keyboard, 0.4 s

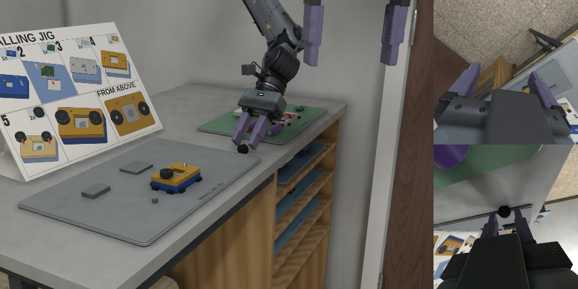R 65 351 1052, -42 72 -56, 80 0 -60, 34. L 171 97 638, -2 100 1, -99 -1 -14, 94. Camera 382, 0 32 95, 100 0 0

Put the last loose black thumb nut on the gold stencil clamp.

R> a1 f11
